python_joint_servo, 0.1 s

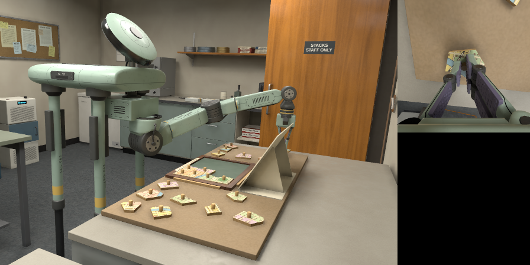R joints -66 107 84 50 81 105 97, 724 419 64, 0 0 -100, -99 -12 0, 8. Torso joints 599. Base. Camera 950 -1096 403, -40 90 -20, 91 41 4
arm.servo_j([-1.153, 1.869, 1.462, 0.866, 1.410, 1.839, 1.695])
arm.gripper.move(0.008)
torso.move(0.599)
base.move(0.000, 0.000, 0.000)

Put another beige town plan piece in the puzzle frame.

arm.servo_j([-1.214, 1.902, 1.422, 1.032, 1.357, 1.862, 1.460])
arm.gripper.move(0.000)
